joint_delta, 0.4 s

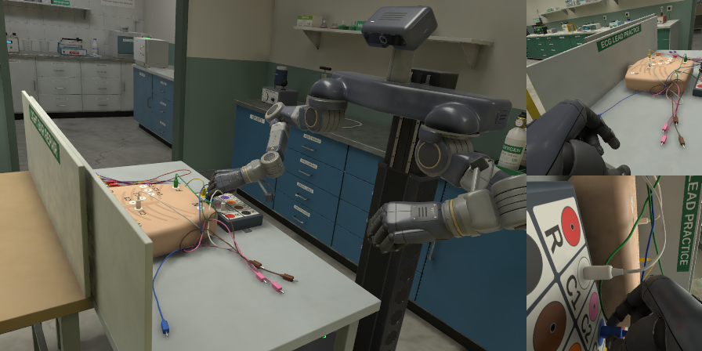R joints 97 74 -137 128 -23 -71 55, 366 -399 56, 21 -69 -69, 98 13 17, 0, tips 10 38 123, 16 59 125, 7 45 62, -10 43 56, -22 42 51. L joints 83 78 -67 83 128 -88 -28, 416 325 258, -18 -50 -85, -75 63 -21, 11, tips 15 -28 125, 15 -65 126, 7 -43 74, -10 -41 66, -21 -39 60. Torso joints 543. Base. Camera 1004 720 590, -57 -75 -33, -81 57 10

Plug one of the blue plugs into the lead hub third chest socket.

R499503484489485508524501t508523490i505474488m500500500r500500500l500500500 L499501500500500501501501t500499500i500500500m500500500r500500500l499500500 B500500500
